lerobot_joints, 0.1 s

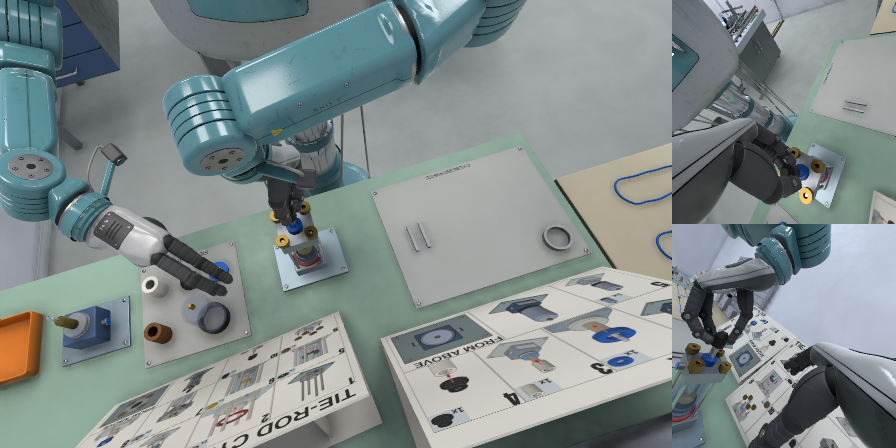R joints 42 17 -46 68 91 -46 -50, 523 0 203, 4 47 -88, 44 78 44, 96, tips 15 -12 123, 21 106 124, 4 106 125. L joints 71 20 -86 81 87 -93 -119, 426 104 204, 33 0 -94, 94 -1 33, 16, tips 16 -30 124, 24 -58 125, 6 -63 125. Torso joints 510. Base. Camera 658 256 669, -42 -15 -90, -14 99 -10
{"right_j1.pos": 42.4, "right_j2.pos": 17.4, "right_j3.pos": -46.2, "right_j4.pos": 67.9, "right_j5.pos": 90.8, "right_j6.pos": -45.7, "right_j7.pos": -49.8, "right_grip.pos": 100, "right_thumb_x.pos": 15.1, "right_thumb_y.pos": -12.0, "right_thumb_z.pos": 123.1, "right_index_x.pos": 21.2, "right_index_y.pos": 105.7, "right_index_z.pos": 124.2, "right_middle_x.pos": 4.1, "right_middle_y.pos": 106.2, "right_middle_z.pos": 125.3, "left_j1.pos": 71.2, "left_j2.pos": 20.1, "left_j3.pos": -85.9, "left_j4.pos": 81.4, "left_j5.pos": 87.0, "left_j6.pos": -93.2, "left_j7.pos": -119.4, "left_grip.pos": 16, "left_thumb_x.pos": 16.1, "left_thumb_y.pos": -30.0, "left_thumb_z.pos": 124.1, "left_index_x.pos": 24.3, "left_index_y.pos": -58.0, "left_index_z.pos": 124.7, "left_middle_x.pos": 6.4, "left_middle_y.pos": -63.1, "left_middle_z.pos": 125.0, "t1.pos": 510.3, "forward.pos": 0.0, "left.pos": 0.0, "turn_left.pos": 0.0}

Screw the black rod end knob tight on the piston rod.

{"right_j1.pos": 42.4, "right_j2.pos": 17.4, "right_j3.pos": -46.2, "right_j4.pos": 67.9, "right_j5.pos": 90.8, "right_j6.pos": -45.7, "right_j7.pos": -49.8, "right_grip.pos": 100, "right_thumb_x.pos": 15.0, "right_thumb_y.pos": -11.9, "right_thumb_z.pos": 123.1, "right_index_x.pos": 21.2, "right_index_y.pos": 105.6, "right_index_z.pos": 124.3, "right_middle_x.pos": 4.0, "right_middle_y.pos": 106.1, "right_middle_z.pos": 125.3, "left_j1.pos": 71.2, "left_j2.pos": 20.2, "left_j3.pos": -85.9, "left_j4.pos": 81.5, "left_j5.pos": 87.0, "left_j6.pos": -93.2, "left_j7.pos": -119.4, "left_grip.pos": 1, "left_thumb_x.pos": 16.1, "left_thumb_y.pos": -55.3, "left_thumb_z.pos": 114.3, "left_index_x.pos": 22.4, "left_index_y.pos": -49.2, "left_index_z.pos": 121.7, "left_middle_x.pos": 5.7, "left_middle_y.pos": -50.1, "left_middle_z.pos": 119.2, "t1.pos": 510.2, "forward.pos": -0.1, "left.pos": 0.0, "turn_left.pos": 0.0}
